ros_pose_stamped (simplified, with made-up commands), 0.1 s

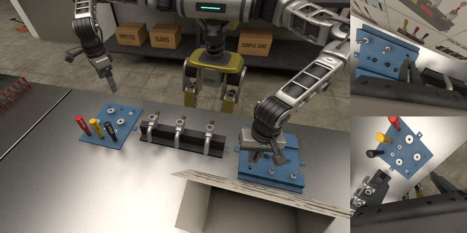R 454 -303 1056, 0 0 -100, -47 -88 0, 110. L 521 281 943, 1 0 -100, 29 -96 1, 7. Base. Camera 896 223 1498, -60 -33 -73, -40 91 -8
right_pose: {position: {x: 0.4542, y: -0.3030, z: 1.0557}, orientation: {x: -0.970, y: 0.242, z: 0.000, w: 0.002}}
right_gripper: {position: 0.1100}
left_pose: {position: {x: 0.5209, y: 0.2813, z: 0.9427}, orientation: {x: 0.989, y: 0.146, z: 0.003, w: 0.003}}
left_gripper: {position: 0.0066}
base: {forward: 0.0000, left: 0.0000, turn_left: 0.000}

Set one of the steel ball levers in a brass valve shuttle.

right_pose: {position: {x: 0.4542, y: -0.3031, z: 1.0557}, orientation: {x: -0.970, y: 0.241, z: 0.000, w: 0.002}}
left_pose: {position: {x: 0.5194, y: 0.2576, z: 0.9730}, orientation: {x: 0.989, y: 0.147, z: 0.001, w: 0.002}}
left_gripper: {position: 0.0000}
